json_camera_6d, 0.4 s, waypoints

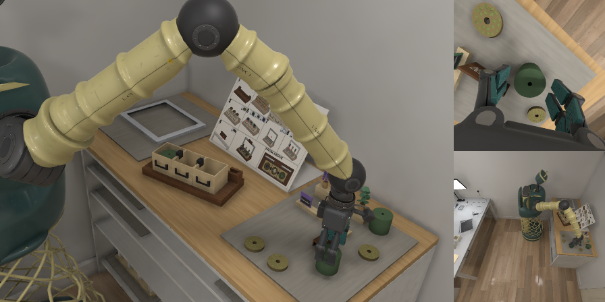R 271 253 1202, -4 85 53, -49 44 -75, 78. Base. Camera 915, 4 -85 -53
{"arm": {"position": [0.271, 0.253, 1.202], "rotation": [0.871, 0.291, -0.395, -0.489, 0.441, -0.753], "gripper": 0.078}, "base": [0.000, 0.000, 0.000]}

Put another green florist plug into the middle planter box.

{"arm": {"position": [0.271, 0.254, 1.201], "rotation": [0.871, 0.296, -0.392, -0.489, 0.443, -0.751], "gripper": 0.048}, "base": [0.001, 0.000, 0.000]}
